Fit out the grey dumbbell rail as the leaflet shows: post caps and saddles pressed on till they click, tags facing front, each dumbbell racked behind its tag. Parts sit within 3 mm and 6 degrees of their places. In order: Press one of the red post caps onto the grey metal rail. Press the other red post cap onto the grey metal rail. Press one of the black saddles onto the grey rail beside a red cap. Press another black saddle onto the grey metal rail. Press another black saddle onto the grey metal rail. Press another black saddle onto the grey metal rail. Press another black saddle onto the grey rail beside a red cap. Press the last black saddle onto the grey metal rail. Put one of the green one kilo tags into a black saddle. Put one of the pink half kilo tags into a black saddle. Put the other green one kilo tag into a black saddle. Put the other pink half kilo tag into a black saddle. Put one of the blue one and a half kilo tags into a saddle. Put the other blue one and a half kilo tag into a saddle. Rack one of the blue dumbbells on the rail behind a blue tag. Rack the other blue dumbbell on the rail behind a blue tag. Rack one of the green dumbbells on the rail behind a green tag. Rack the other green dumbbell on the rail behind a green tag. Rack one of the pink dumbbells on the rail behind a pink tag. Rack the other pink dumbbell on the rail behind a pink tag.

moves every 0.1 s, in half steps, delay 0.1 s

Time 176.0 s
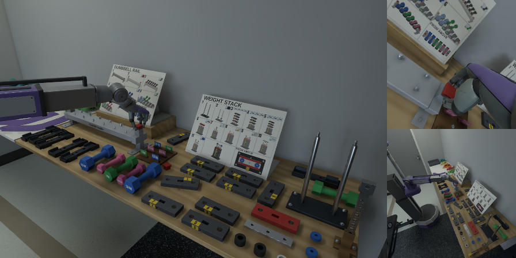C525 R435630531502600501556498583025t515527622i524567623m506567623r492529564l483531556e402579490

R499518498t502523492i498487497
Rm500489496
hold
R500500500
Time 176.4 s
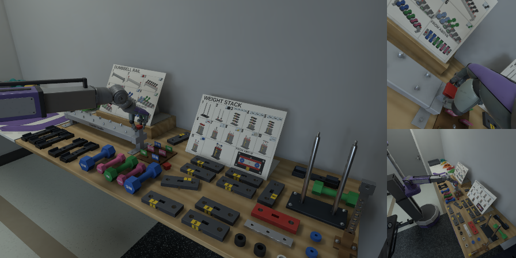C525 R435632531502600501556498583024t515527622i524566623m506567622r492529564l483531556e402580490

R500494500
R500490500
R499488498
R499488498
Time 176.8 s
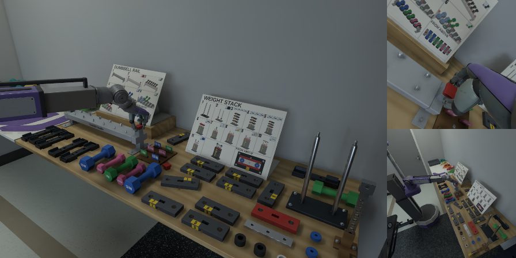C525 R435631531502600501556499583025t515527622i523566623m506567623r492529564l483531556e402580490

Rt502522492i499488497m500490496
Rt501521493i499489497
Rt501519494i499490498m500491497
hold
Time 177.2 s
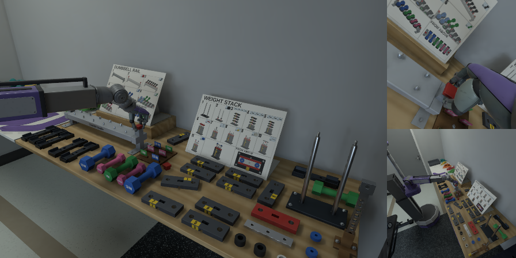C525 R435631531502600501556499583025t515527622i524566623m506567623r492529564l483531556e402579490

Rt501518494
Ri499491498m499492497
R499494498t502514496m499495498
R502490499t502512497
